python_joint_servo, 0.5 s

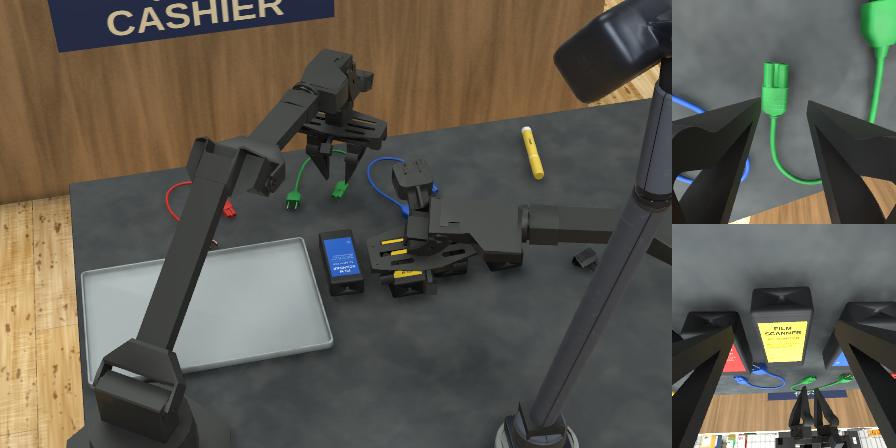R joints 76 54 39 -29 77 73, 300 104 882, 50 7 -87, -13 99 0, 66. L joints 30 54 40 0 85 3, 562 180 851, 1 -1 -100, 45 89 0, 30. Camera -804 311 1957, 75 -7 -66, -11 -99 -2
right.servo_j([1.328, 0.945, 0.681, -0.500, 1.338, 1.275])
right.gripper.move(0.066)
left.servo_j([0.524, 0.947, 0.692, -0.001, 1.490, 0.058])
left.gripper.move(0.030)

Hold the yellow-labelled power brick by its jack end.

right.servo_j([1.303, 1.027, 0.643, -0.514, 1.300, 1.299])
left.servo_j([0.534, 0.997, 0.657, -0.001, 1.475, 0.058])
